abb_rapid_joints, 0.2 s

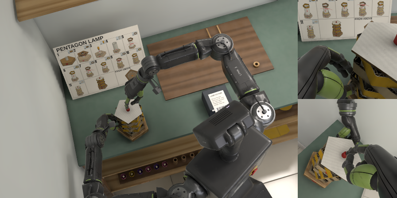R joints 102 25 -95 88 102 -59 -4, 505 2 226, -3 -10 -99, 40 91 -10, 0, tips 33 79 94, 28 108 122, 5 40 64, -10 38 59, -22 38 55. L joints 78 49 -92 90 102 -31 23, 548 122 101, -18 -55 -82, -95 30 0, 17, tips 15 -31 124, 23 -63 125, 6 -63 125, -10 -40 66, -21 -39 59. Torso joints 386. Base. Camera -182 429 1740, 38 -27 -88, -71 -70 -9
T_ROB_R: MoveAbsJ [102.2,24.8,-94.8,88.2,102.4,-59.4,-3.8], vmax, fine, tool0;
T_ROB_R: g_MoveTo 0.0;
T_ROB_R: Set_thumb [33.2,78.5,94.0];
T_ROB_R: Set_index [28.4,108.5,121.9];
T_ROB_R: Set_middle [5.2,39.9,64.2];
T_ROB_R: Set_ring [-10.0,37.8,58.6];
T_ROB_R: Set_little [-22.1,37.8,54.7];
T_ROB_L: MoveAbsJ [77.7,49.2,-92.5,89.6,102.2,-31.5,23.1], vmax, fine, tool0;
T_ROB_L: g_MoveTo 17.3;
T_ROB_L: Set_thumb [15.4,-30.6,124.4];
T_ROB_L: Set_index [23.3,-63.1,125.4];
T_ROB_L: Set_middle [6.5,-62.6,125.0];
T_ROB_L: Set_ring [-9.7,-39.8,66.1];
T_ROB_L: Set_little [-20.9,-39.1,59.4];
Set_torso [386.5];
Set_base [0.0,0.0,0.0];

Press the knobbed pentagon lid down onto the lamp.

T_ROB_R: MoveAbsJ [102.2,24.6,-95.0,88.1,102.4,-59.7,-3.8], vmax, fine, tool0;
T_ROB_R: Set_index [28.4,106.8,122.6];
T_ROB_R: Set_middle [5.1,39.9,64.1];
T_ROB_R: Set_ring [-10.2,37.2,59.0];
T_ROB_R: Set_little [-21.2,37.8,54.3];
T_ROB_L: MoveAbsJ [77.8,49.1,-92.5,89.6,102.1,-31.5,23.4], vmax, fine, tool0;
T_ROB_L: g_MoveTo 17.5;
T_ROB_L: Set_thumb [15.5,-30.7,124.4];
T_ROB_L: Set_middle [6.5,-63.1,125.1];
T_ROB_L: Set_ring [-9.8,-39.7,66.0];
T_ROB_L: Set_little [-20.6,-39.2,59.5];
Set_base [0.0,0.1,0.0];
